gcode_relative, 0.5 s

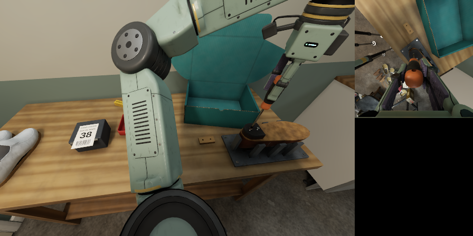R 507 -283 308, 3 -2 -100, 83 -55 4, 31. Base. Head -4 46. Camera 235 -5 499, 69 -5 -72, -7 -100 0

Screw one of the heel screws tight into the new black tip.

G91 G1 X-1.2 Y-3.7 Z0.0 A1.6 B-0.5 C-62.3 S21.6
